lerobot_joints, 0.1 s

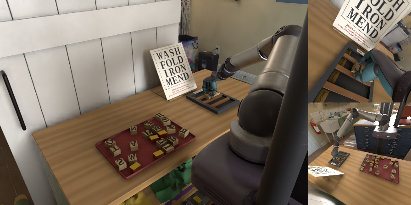R joints 71 73 43 66 -18 26 -46, 562 -423 35, 2 2 -100, 100 -4 2, 18, tips 15 24 124, 15 70 125, 7 45 63, -10 43 56, -22 42 51. Torso joints 747. Base. Camera -162 501 636, 70 -52 -49, -62 -79 -3
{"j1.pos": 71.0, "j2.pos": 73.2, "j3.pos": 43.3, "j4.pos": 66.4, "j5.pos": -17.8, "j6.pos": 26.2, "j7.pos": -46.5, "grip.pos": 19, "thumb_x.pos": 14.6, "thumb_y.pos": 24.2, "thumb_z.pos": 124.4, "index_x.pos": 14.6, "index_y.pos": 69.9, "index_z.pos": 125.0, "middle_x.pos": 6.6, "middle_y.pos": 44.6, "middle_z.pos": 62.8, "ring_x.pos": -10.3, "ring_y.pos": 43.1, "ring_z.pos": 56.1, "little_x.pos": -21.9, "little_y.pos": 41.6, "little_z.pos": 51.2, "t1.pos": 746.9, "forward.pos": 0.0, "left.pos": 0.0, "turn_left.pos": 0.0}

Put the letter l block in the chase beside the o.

{"j1.pos": 70.9, "j2.pos": 73.6, "j3.pos": 43.3, "j4.pos": 65.6, "j5.pos": -17.9, "j6.pos": 26.6, "j7.pos": -46.7, "grip.pos": 4, "thumb_x.pos": 14.6, "thumb_y.pos": 25.7, "thumb_z.pos": 123.9, "index_x.pos": 15.1, "index_y.pos": 68.9, "index_z.pos": 124.5, "middle_x.pos": 6.6, "middle_y.pos": 44.6, "middle_z.pos": 62.7, "ring_x.pos": -10.7, "ring_y.pos": 42.7, "ring_z.pos": 55.5, "little_x.pos": -21.1, "little_y.pos": 40.7, "little_z.pos": 52.0, "t1.pos": 746.8, "forward.pos": -0.1, "left.pos": -0.2, "turn_left.pos": 0.0}
